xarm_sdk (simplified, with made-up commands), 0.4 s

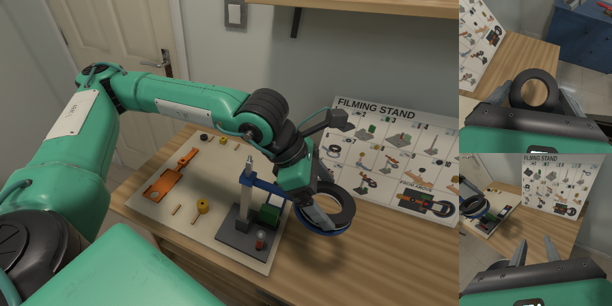R 441 -291 274, 55 56 -62, 71 -71 0, 36. L 431 34 253, 17 -66 -73, -97 -26 1, 99. Base. Head 34 42. Camera 123 46 600, 61 42 -68, 56 -83 0
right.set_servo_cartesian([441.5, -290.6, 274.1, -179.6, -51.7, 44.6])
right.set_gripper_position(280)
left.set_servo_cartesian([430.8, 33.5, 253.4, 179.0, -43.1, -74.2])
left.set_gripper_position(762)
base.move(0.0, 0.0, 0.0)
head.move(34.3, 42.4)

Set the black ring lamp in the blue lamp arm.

right.set_servo_cartesian([441.3, -290.7, 274.1, -179.7, -51.6, 44.6])
left.set_servo_cartesian([429.9, 38.8, 250.1, 179.2, -42.0, -74.3])
left.set_gripper_position(687)
base.move(0.1, -0.1, 0.0)
